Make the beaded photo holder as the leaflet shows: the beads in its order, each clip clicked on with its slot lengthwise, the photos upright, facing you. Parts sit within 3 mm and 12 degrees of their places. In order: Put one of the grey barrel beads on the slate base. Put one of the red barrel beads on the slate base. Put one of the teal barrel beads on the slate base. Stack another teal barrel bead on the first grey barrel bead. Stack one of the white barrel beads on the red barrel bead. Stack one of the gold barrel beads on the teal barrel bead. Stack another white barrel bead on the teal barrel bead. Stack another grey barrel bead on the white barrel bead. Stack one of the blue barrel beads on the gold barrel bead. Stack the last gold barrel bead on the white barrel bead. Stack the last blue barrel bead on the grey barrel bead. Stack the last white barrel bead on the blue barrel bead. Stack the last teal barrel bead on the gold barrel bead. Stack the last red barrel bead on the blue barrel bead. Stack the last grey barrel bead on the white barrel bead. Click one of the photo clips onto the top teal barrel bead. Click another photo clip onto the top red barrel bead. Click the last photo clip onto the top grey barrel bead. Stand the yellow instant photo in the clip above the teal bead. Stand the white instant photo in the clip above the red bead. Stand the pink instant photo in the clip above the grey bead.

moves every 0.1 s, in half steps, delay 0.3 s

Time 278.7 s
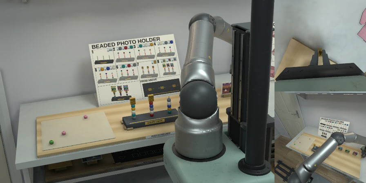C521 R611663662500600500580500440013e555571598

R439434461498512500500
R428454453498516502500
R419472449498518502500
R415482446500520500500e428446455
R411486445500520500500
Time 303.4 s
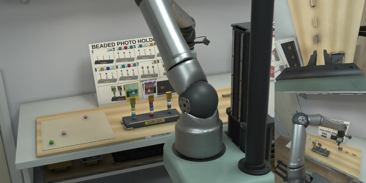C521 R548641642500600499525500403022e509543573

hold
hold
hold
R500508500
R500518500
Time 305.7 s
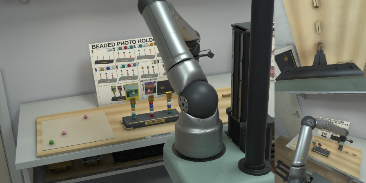C521 R550653645500600500525500403000e510548578

R459440443
R451444431
R449448428
R449452428
R449454428e502458409
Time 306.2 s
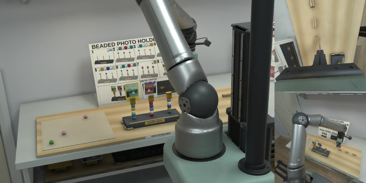C521 R543636635500600500525500403000e507534560

R449456430
R450464435
R461478443
R468490455
R479502471
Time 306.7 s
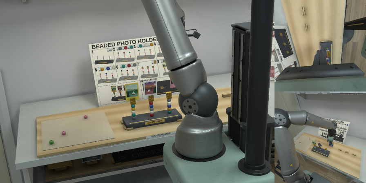C521 R529624616500600501525501403000e510522535

R489510485
R495508495
hold
R500500500
hold
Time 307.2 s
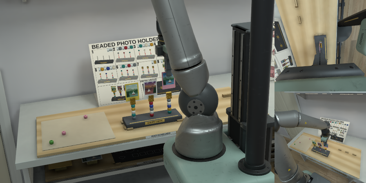C521 R523623607500600500525500403000e514520529

R500502500
R500510500
R500518500
R500522500
R500520500
R500518500
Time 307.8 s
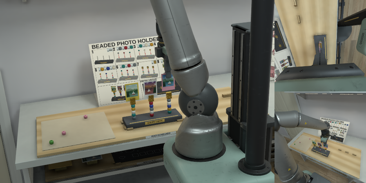C521 R523625607500600500525500403000e513520530

R500514500
R500508500
hold
hold
R500500500
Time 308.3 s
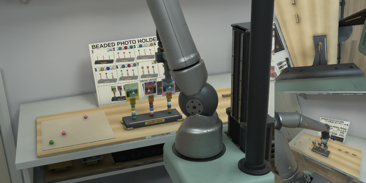C521 R523629607500600500525500403000e510522532

hold
hold
hold
R500500500500500500524
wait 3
R500496500
R500488500
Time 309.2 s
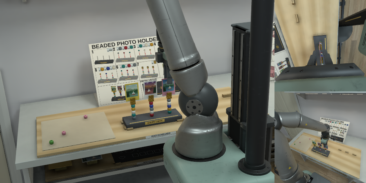C521 R523629607500600500525500403024e510522532

R500472500500500500536
R500450500
R501438496
R502444490
R503456484
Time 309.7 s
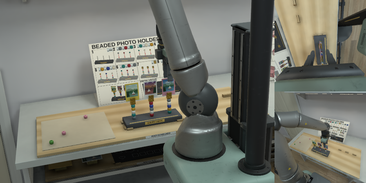C521 R523623607500600500525500403060e514520528

R504460480e619484477
R505468476498500500500e674492497
R508476479e676510510
R506480483e616516501
R506480483502502500500e557510489
